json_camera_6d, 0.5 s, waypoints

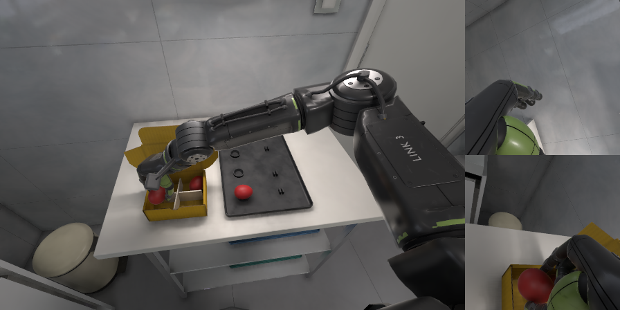R -193 96 541, -10 75 65, -91 -33 25, 25, tips 15 17 124, 15 69 126, 7 44 64, -10 43 57, -22 42 51. L -509 76 163, 50 -70 51, 80 15 -58, 96, tips 15 12 123, 21 -106 124, 4 -106 125, -13 -107 122, -28 -104 102. Base. Head -13 46. Camera 1373, 0 -69 -72
{"right": {"position": [-0.193, 0.096, 0.541], "rotation": [-0.403, 0.566, -0.719, -0.910, -0.332, 0.248], "gripper": 0.025, "thumb": [0.015, 0.017, 0.124], "index": [0.015, 0.069, 0.126], "middle": [0.007, 0.044, 0.064], "ring": [-0.010, 0.043, 0.057], "little": [-0.022, 0.042, 0.051]}, "left": {"position": [-0.509, 0.076, 0.163], "rotation": [-0.324, -0.700, -0.636, 0.804, 0.150, -0.575], "gripper": 0.096, "thumb": [0.015, 0.012, 0.123], "index": [0.021, -0.106, 0.124], "middle": [0.004, -0.106, 0.125], "ring": [-0.013, -0.107, 0.122], "little": [-0.028, -0.104, 0.102]}, "base": [0.000, 0.000, 0.000], "head": [-0.231, 0.803]}

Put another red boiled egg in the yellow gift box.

{"right": {"position": [-0.200, 0.116, 0.566], "rotation": [-0.437, 0.552, -0.710, -0.893, -0.359, 0.271], "gripper": 0.010, "thumb": [0.015, 0.022, 0.124], "index": [0.016, 0.063, 0.124], "middle": [0.007, 0.044, 0.065], "ring": [-0.010, 0.042, 0.059], "little": [-0.021, 0.041, 0.053]}, "left": {"position": [-0.509, 0.076, 0.163], "rotation": [-0.324, -0.699, -0.637, 0.804, 0.151, -0.575], "gripper": 0.096, "thumb": [0.015, 0.012, 0.123], "index": [0.021, -0.106, 0.124], "middle": [0.004, -0.106, 0.125], "ring": [-0.013, -0.107, 0.122], "little": [-0.028, -0.104, 0.102]}, "base": [0.000, 0.000, 0.000], "head": [-0.230, 0.803]}
